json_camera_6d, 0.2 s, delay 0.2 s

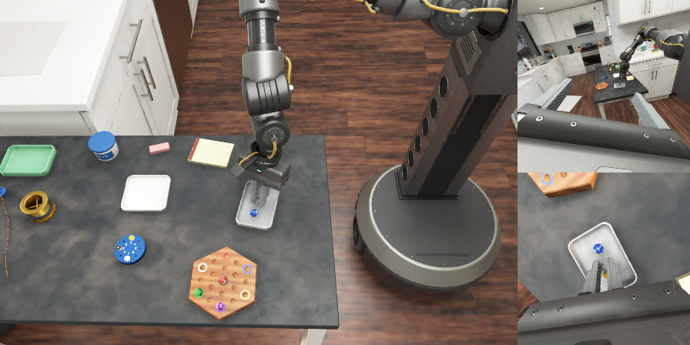R -1 63 982, -11 76 64, -87 -38 30, 12. L 656 -22 544, -99 -2 15, 14 -52 84, 110. Camera 875, -4 -56 -83
{"right": {"position": [-0.001, 0.063, 0.982], "rotation": [-0.472, 0.529, -0.705, -0.874, -0.383, 0.298], "gripper": 0.012}, "left": {"position": [0.656, -0.022, 0.544], "rotation": [-0.058, -0.853, -0.519, 0.135, -0.521, 0.843], "gripper": 0.110}}

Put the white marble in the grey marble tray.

{"right": {"position": [-0.001, 0.069, 0.987], "rotation": [-0.479, 0.526, -0.703, -0.870, -0.390, 0.302], "gripper": 0.024}, "left": {"position": [0.657, -0.022, 0.544], "rotation": [-0.058, -0.853, -0.519, 0.135, -0.522, 0.842], "gripper": 0.110}}
